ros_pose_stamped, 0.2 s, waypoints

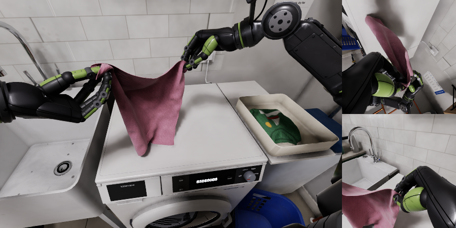R 477 -197 1139, 2 67 -75, 96 19 19, 0, tips 15 44 122, 21 55 125, 4 54 124, -12 51 122, -28 53 109. L 404 23 1179, 40 -87 30, -16 25 95, 0, tips 11 -40 125, 21 -50 125, 4 -51 127, -13 -47 122, -28 -49 110. Base. Head -18 42. Camera 101 -27 1317, 71 -23 -67, -31 -95 0
right_pose: {position: {x: 0.4766, y: -0.1965, z: 1.1389}, orientation: {x: -0.567, y: -0.742, z: -0.289, w: 0.209}}
right_gripper: {position: 0.0000}
right_thumb: {thumb_x: 0.0150, thumb_y: 0.0442, thumb_z: 0.1222}
right_index: {index_x: 0.0207, index_y: 0.0554, index_z: 0.1250}
right_middle: {middle_x: 0.0042, middle_y: 0.0538, middle_z: 0.1239}
right_ring: {ring_x: -0.0123, ring_y: 0.0509, ring_z: 0.1217}
right_little: {little_x: -0.0278, little_y: 0.0529, little_z: 0.1089}
left_pose: {position: {x: 0.4038, y: 0.0233, z: 1.1791}, orientation: {x: 0.581, y: 0.117, z: 0.188, w: 0.783}}
left_gripper: {position: 0.0000}
left_thumb: {thumb_x: 0.0110, thumb_y: -0.0403, thumb_z: 0.1246}
left_index: {index_x: 0.0209, index_y: -0.0495, index_z: 0.1254}
left_middle: {middle_x: 0.0038, middle_y: -0.0510, middle_z: 0.1265}
left_ring: {ring_x: -0.0125, ring_y: -0.0471, ring_z: 0.1219}
left_little: {little_x: -0.0280, little_y: -0.0490, little_z: 0.1095}
base: {forward: 0.0000, left: 0.0000, turn_left: 0.000}
head: {pan: -0.315, tilt: 0.732}

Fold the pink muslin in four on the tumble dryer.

right_pose: {position: {x: 0.4764, y: -0.1966, z: 1.1391}, orientation: {x: -0.567, y: -0.742, z: -0.289, w: 0.209}}
right_thumb: {thumb_x: 0.0163, thumb_y: 0.0514, thumb_z: 0.1196}
right_index: {index_x: 0.0202, index_y: 0.0481, index_z: 0.1221}
right_middle: {middle_x: 0.0043, middle_y: 0.0524, middle_z: 0.1232}
right_ring: {ring_x: -0.0123, ring_y: 0.0508, ring_z: 0.1217}
right_little: {little_x: -0.0277, little_y: 0.0531, little_z: 0.1089}
left_pose: {position: {x: 0.4042, y: 0.0227, z: 1.1790}, orientation: {x: 0.581, y: 0.117, z: 0.188, w: 0.783}}
left_thumb: {thumb_x: 0.0164, thumb_y: -0.0582, thumb_z: 0.1184}
left_index: {index_x: 0.0206, index_y: -0.0408, index_z: 0.1220}
left_middle: {middle_x: 0.0045, middle_y: -0.0437, middle_z: 0.1229}
left_ring: {ring_x: -0.0125, ring_y: -0.0470, ring_z: 0.1220}
left_little: {little_x: -0.0279, little_y: -0.0489, little_z: 0.1095}
base: {forward: 0.0001, left: 0.0000, turn_left: 0.000}
